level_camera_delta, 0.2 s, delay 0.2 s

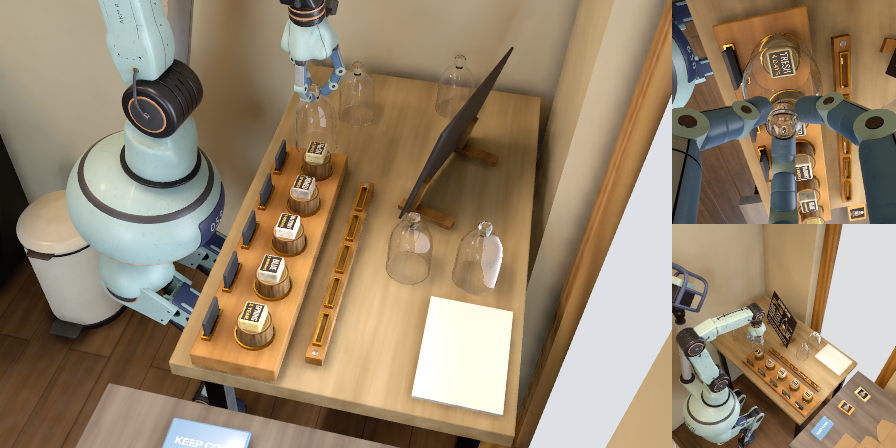R -35 785 1082, 6 100 5, 59 1 -81, 18, tips 0 -18 146, 15 8 146, -14 8 146. Base. Camera 1013, 0 72 69, 100 0 0

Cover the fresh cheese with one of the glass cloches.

R500532499499500500485t500516492i481487488m521489487 B500500500
